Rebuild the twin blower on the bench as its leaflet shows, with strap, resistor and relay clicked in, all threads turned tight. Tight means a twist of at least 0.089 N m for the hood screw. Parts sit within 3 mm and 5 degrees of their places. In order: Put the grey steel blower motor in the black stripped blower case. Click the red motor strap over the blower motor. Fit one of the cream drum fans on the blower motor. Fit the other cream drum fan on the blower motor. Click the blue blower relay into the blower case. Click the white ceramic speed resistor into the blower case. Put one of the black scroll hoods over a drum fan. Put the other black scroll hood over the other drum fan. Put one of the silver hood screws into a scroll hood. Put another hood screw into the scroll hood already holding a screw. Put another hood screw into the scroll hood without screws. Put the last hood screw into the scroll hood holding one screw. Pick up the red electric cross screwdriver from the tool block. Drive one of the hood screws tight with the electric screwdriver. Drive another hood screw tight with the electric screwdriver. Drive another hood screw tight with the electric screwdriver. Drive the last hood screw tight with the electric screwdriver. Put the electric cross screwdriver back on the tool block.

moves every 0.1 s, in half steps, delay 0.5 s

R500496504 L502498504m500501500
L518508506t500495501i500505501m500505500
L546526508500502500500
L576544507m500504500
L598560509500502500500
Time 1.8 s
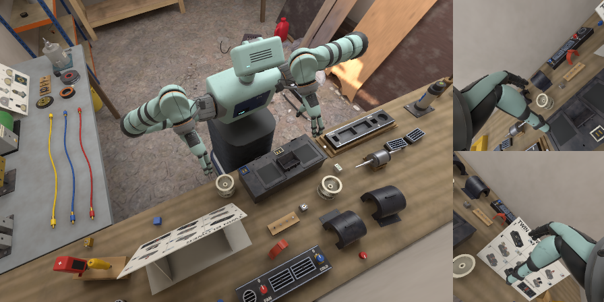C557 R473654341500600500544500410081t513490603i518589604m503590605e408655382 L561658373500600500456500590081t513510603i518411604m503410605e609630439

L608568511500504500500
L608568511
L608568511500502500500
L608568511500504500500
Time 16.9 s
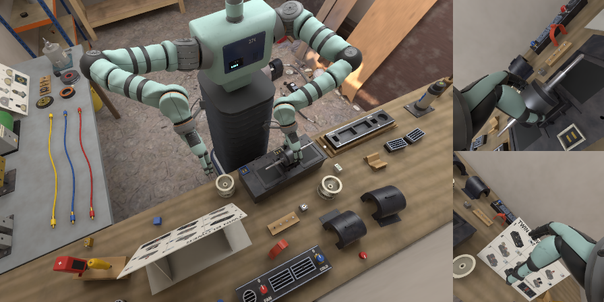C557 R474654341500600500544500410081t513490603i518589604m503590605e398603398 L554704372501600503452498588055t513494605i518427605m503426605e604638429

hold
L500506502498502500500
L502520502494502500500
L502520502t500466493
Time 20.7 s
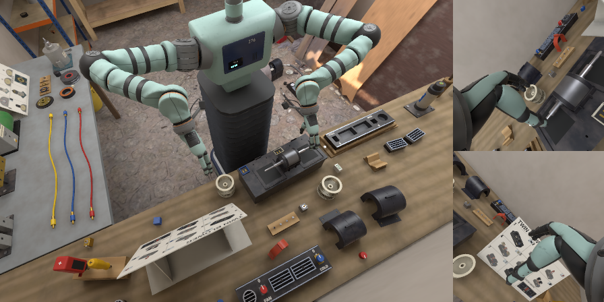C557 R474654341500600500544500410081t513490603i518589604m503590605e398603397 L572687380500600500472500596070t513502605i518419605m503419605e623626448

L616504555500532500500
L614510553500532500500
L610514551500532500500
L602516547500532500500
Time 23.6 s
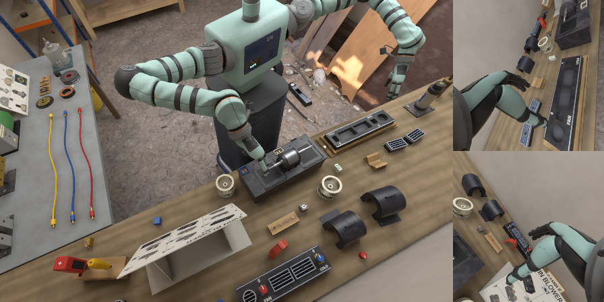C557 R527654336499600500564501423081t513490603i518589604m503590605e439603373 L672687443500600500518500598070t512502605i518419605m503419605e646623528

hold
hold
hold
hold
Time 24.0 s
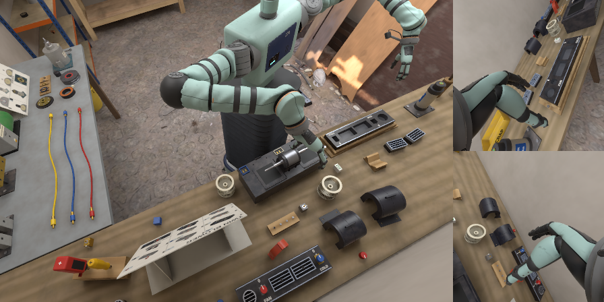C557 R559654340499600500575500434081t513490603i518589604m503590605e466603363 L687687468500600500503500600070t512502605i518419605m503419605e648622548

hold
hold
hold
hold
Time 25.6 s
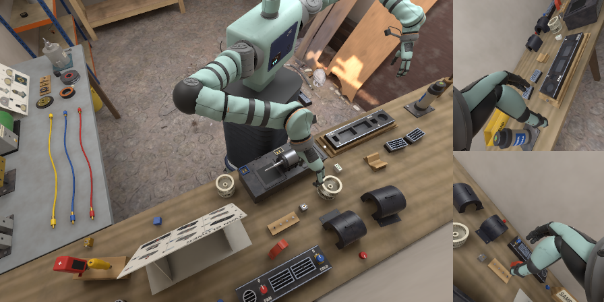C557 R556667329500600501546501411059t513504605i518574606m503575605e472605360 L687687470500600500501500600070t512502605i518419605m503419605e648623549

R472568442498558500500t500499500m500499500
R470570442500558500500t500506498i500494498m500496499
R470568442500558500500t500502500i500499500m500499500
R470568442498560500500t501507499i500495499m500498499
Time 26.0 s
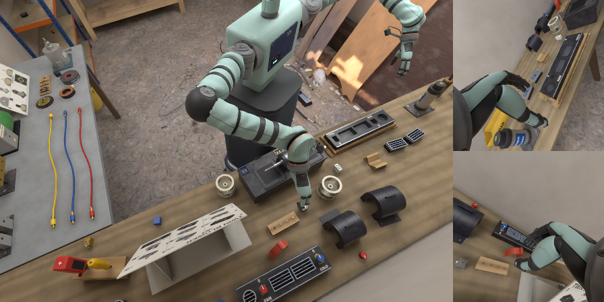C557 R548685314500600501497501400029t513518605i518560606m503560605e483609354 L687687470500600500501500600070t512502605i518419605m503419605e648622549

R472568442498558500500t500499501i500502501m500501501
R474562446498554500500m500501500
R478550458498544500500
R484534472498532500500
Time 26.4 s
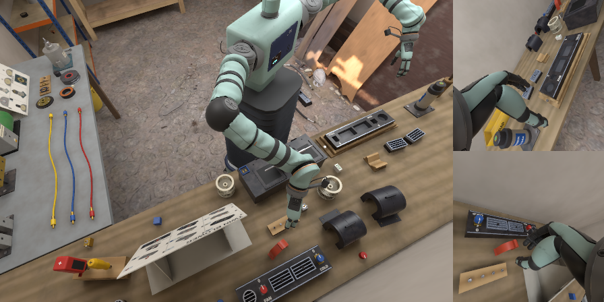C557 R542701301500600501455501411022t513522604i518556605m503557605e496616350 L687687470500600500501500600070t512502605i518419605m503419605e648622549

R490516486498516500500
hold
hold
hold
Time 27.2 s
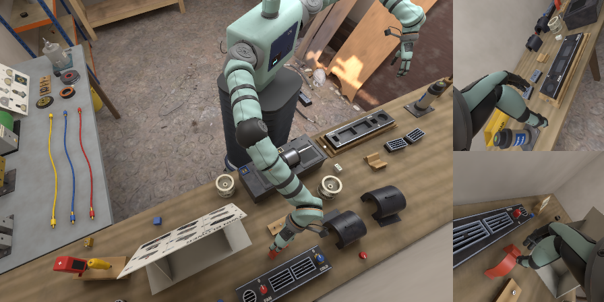C557 R535717288500600500419500441024t513521605i518557606m503558605e511632348 L687687470500600500501500600070t512502605i518419605m503419605e648622549

hold
R498494504
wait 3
R498512500
R496528500
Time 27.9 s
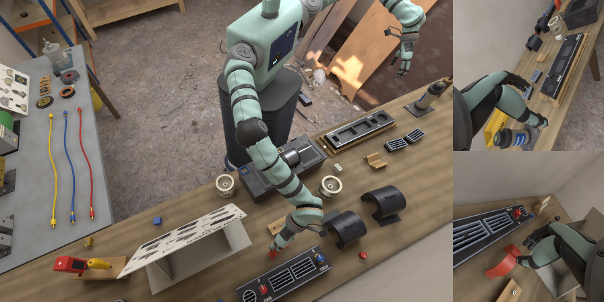C557 R535717288500600500419500441024t513521605i518557606m503558605e511632348 L687687470500600500501500600070t512502605i518419605m503419605e648622549

R498530500500498500500
R498524500
R498512502
R498502502
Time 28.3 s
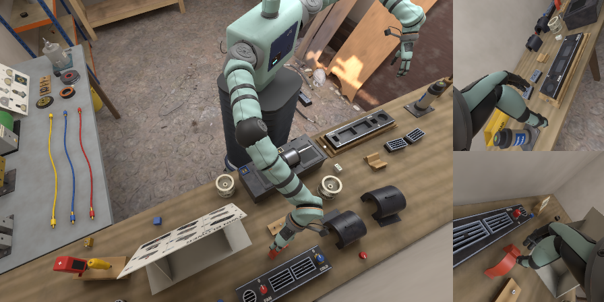C557 R535718288500600500419500441024t513521605i518557606m503558605e512633348 L687687470500600500501500600070t512502605i518419605m503419605e648622549

hold
hold
Rt500504500i500496500m500498501
Rt500506500i500494500m500496501
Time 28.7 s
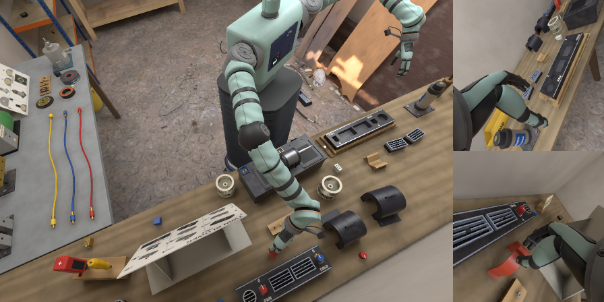C557 R535724288500600500420500440024t513521605i518557606m503558605e513637348 L687687470500600500501500600070t512502605i518419605m503419605e648622549

Rt500506500i500494500m500495500
Rt500506500i500493500m500494500
Rt500505500i500493500m500494500
Rt500506500i500493500m500494500
Rt500501499i500498499m500494499
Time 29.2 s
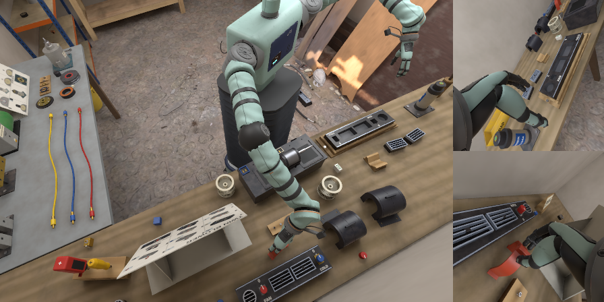C557 R535724288500600500420500440019t513524605i518554606m503557606e513637348 L687687470500600500501500600070t512502605i518419605m503419605e648622549

Rm500494499
Rt501509498i499492498m500498499
Rt501516495i499489497m500498498
R498494502t501520493i499487495m500497497
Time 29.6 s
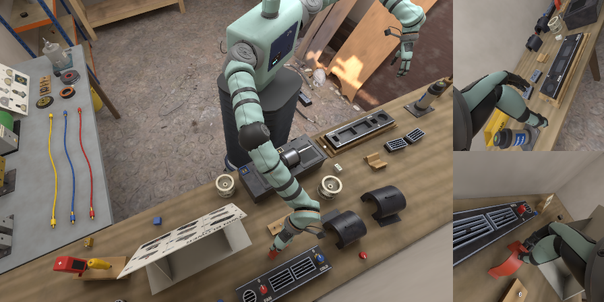C557 R535724288500600500420500440008t513529605i518548607m503550606e513637348 L687687470500600500501500600070t512502605i518419605m503419605e648622549

R498478502i499487495
R498454502m500495498e494466496
R498428500i499487495e488446498
R498408502t503517494m501494498e482440498
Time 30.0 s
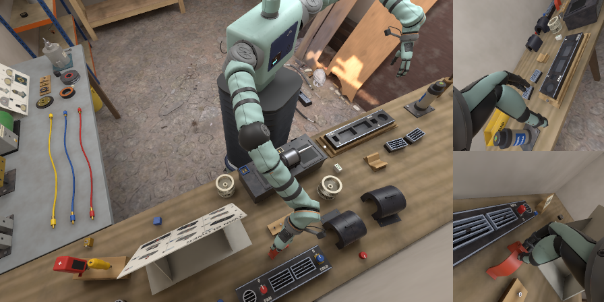C557 R535724288500600500420500440006t513529605i518547607m503548606e513637348 L687687470500600500501500600070t512502605i518419605m503419605e648622549

R498400502e474446500
R498398502e474448502
R498398500
R498398500
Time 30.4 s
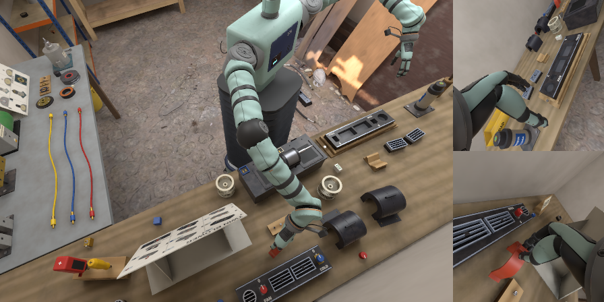C557 R535717288500600500420500440005t512530605i517547606m503549605e512633348 L687687470500600500501500600070t512502605i518419605m503419605e648622549

R498400502
R498398502
R498398500
R498400502
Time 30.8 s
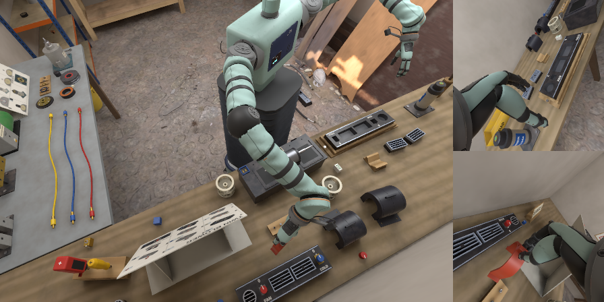C557 R535696288500600500420500440005t512530605i517547606m504548606e506620348 L687686470500600500501500600070t512502605i518419605m503419605e648622549

R498400502
R498406502
R498426502
R498448502
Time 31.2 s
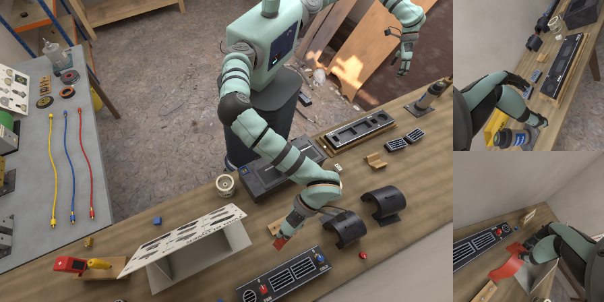C557 R535671288500600500420500440005t512530605i517547606m504548606e500608351 L687687470500600500501500600070t512502605i518419605m503419605e648622549

R498472500
R500490500
hold
hold
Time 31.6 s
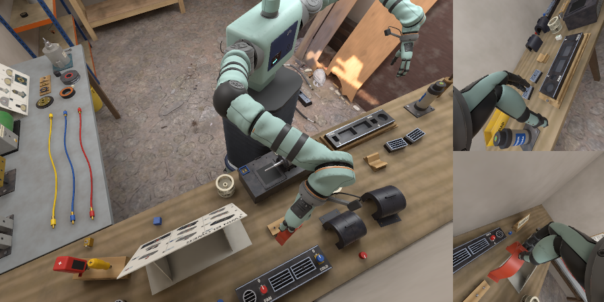C557 R535652288500600500420500440005t512530605i517547606m504548606e499601353 L687687470500600500501500600070t512502605i518419605m503419605e648622549

B500500499
B499498492
B496495478
R494498500 B493492463
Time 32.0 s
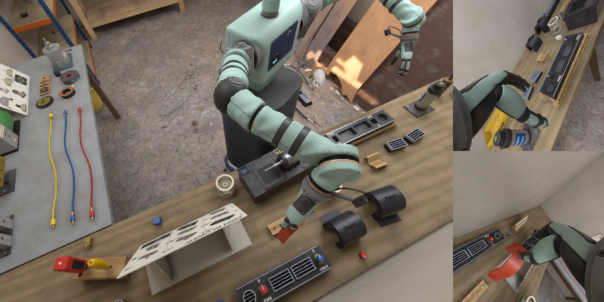C557 R535649288500600500420500440005t512530605i517547606m504548606e499600353 L687687470500600500501500600070t512502605i518419605m503419605e648622549

B491490450
B489488440
B487486433
B487485430
B487486432
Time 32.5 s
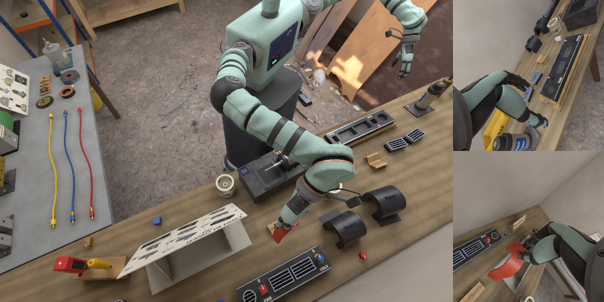C557 R529649288500600500418500443005t512530605i517547606m504548606e494600354 L687687465500600500505500600070t512502605i518419605m503419605e649622545

B488488439
B490489448
B493492460
B496495475
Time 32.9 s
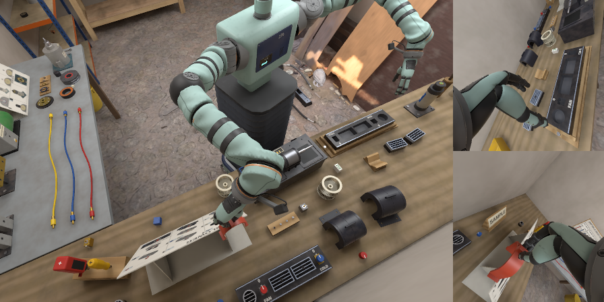C557 R489649291500600500409500458005t512530605i517547606m504548606e466600363 L675687438500600500522500598070t512502605i518419605m503419605e653622524

B498498490
hold
hold
hold
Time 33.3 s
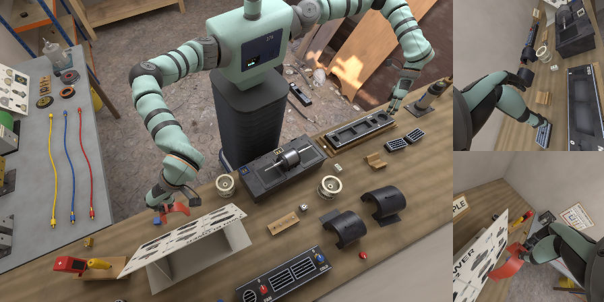C557 R447649303500600500403501476005t512530605i517547606m504548606e439600377 L657686412501600500540500592070t512502605i518419605m503419605e652622500

hold
hold
hold
hold
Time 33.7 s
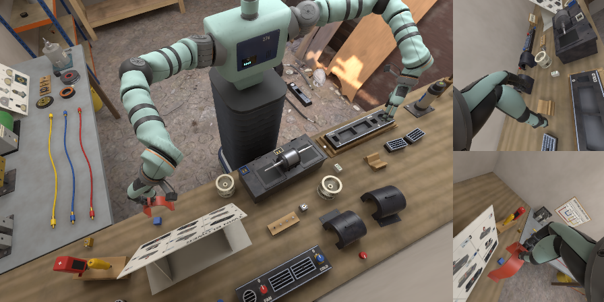C557 R438649306500600500402500480005t512530605i517547606m504548606e434601381 L653687406500600500544500590070t512502605i518419605m503419605e652622495

hold
R520500514500492500500
R540506528498482500500
R556510538498472500500
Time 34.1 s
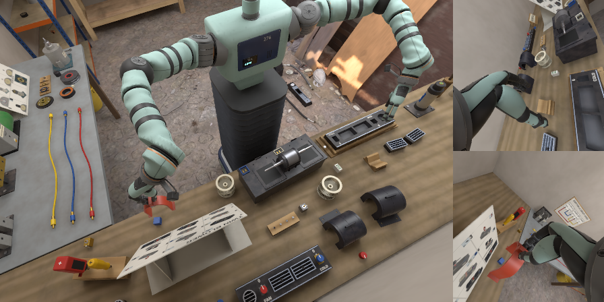C557 R438649307500600500402500480005t512530605i517547606m504548606e433600381 L653686407500600500544500590070t512502605i518419605m503419605e652622495

R570514545500468500500
R576516547500466500500
R578516547500464498500
R578516547500464498500t504517494
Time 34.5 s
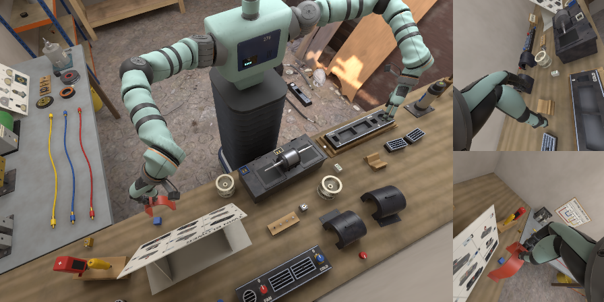C557 R440649307500600500403500478005t512530605i517547606m504548606e433600382 L653687406500600500544500590070t512502605i518419605m503419605e652622495

R578516547500464500500
R578516547500464500500
R576516549500464498500
R576516549500464498500
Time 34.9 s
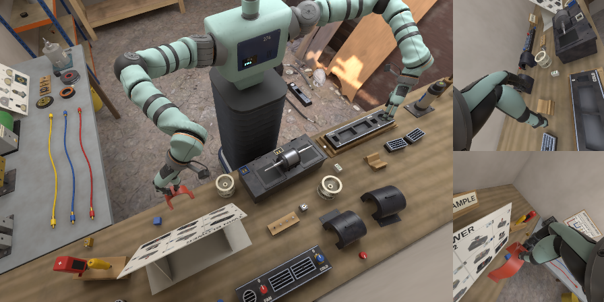C557 R455653316499600498410499456005t512530605i517547606m504548606e429599385 L653686407500600500544500590070t512502605i518419605m503419605e652622495

R576516547500464500500
R578516547500464498500
R578516547500464498500
R576516547500464500500
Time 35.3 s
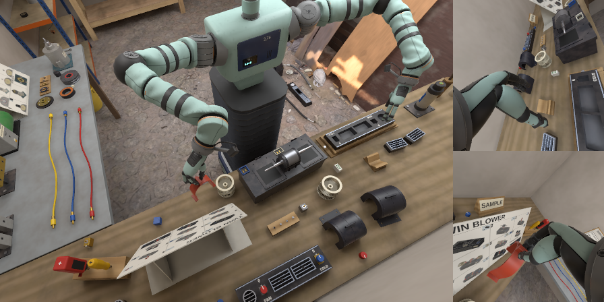C557 R475657327500600497428498431005t513530605i517547606m504548605e430599385 L653687406500600500544500590070t512502605i518419605m503419605e652622495

R576516547500464500500
R576516545500464498500
R576516547500464498500e548500482
R574516547500464498500
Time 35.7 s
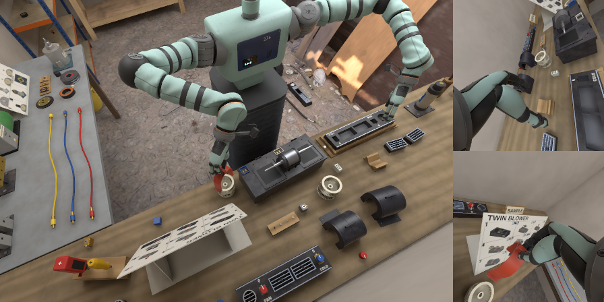C557 R492661337501600497449497414005t513530605i517547606m504548605e435599381 L653687407500600500544500590070t512502605i518419605m503419605e652622495

R576516547500464498500
R576516545498464500500
R576516545498464500500
R574516547500464498500t502517494m500496498
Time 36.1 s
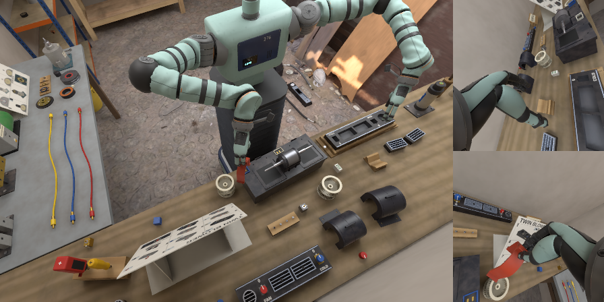C557 R507665345501600496472497404005t513530605i517547606m504548605e442599378 L653687407500600500544500590070t512502605i518419605m503419605e652622495

R574516547500464498500
R576516545498464498500
R574516545500466498500
R566520540500470498500
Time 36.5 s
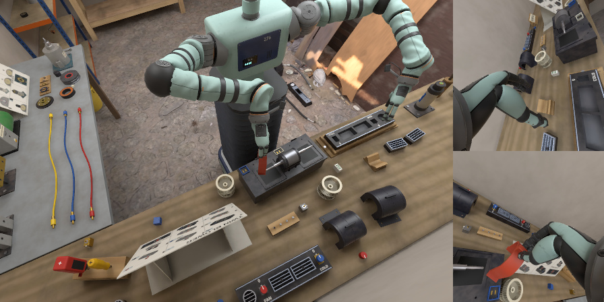C557 R527670356502600496502495400005t513530605i517547606m504548605e457601372 L653687407500600500544500590070t512502605i518419605m503419605e652622495

R552524534500474498500
R528528520500484498500
R506528506
R498518500
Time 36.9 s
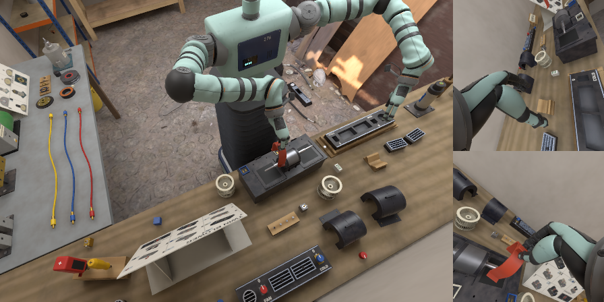C557 R544674366503600496529495404005t513530605i517547606m504548605e471605370 L653687407500600500544500590070t512502605i518419605m503419605e652622495

hold
R496498500
hold
hold
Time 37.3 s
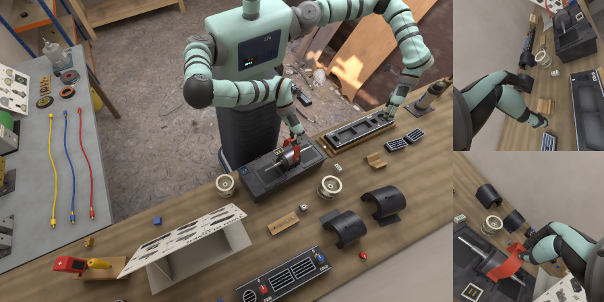C557 R554679372504600496543495410005t513530605i517547606m504548605e477610369 L654687407500600500544500590070t512502605i518419605m503419605e652622495

hold
hold
hold
Rt501517494
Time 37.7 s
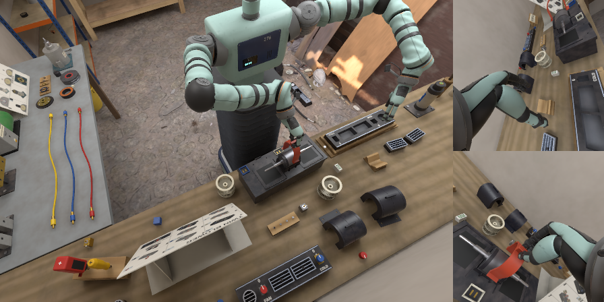C557 R554682372504600496543495410005t513530605i517547606m504548605e477612369 L653687407500600500544500590070t512502605i518419605m503419605e652622495

R494498500
hold
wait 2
R496512502500496500500
R496528502500492498500
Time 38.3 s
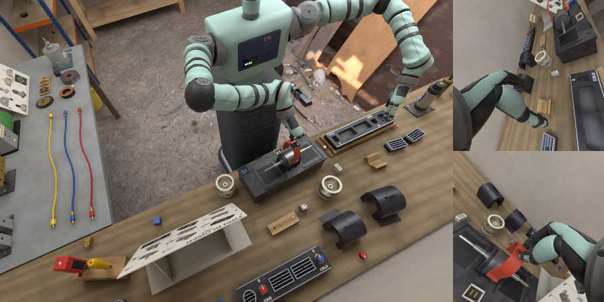C557 R554682372504600496543495410005t513530605i517547606m504548605e477612369 L653687407500600500544500590070t512502605i518419605m503419605e652622495

R496542500500494498500
R496550500
R498548502
R498542502498498500500
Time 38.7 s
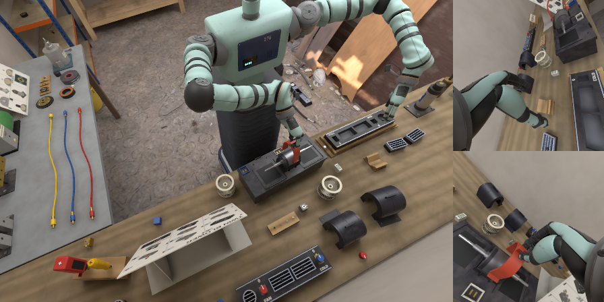C557 R554682372504600496543495410005t512530605i517547606m504548606e477612369 L653687407500600500544500590070t512502605i518419605m503419605e652622495

R496534502
R496526502
R498520502
R498516500
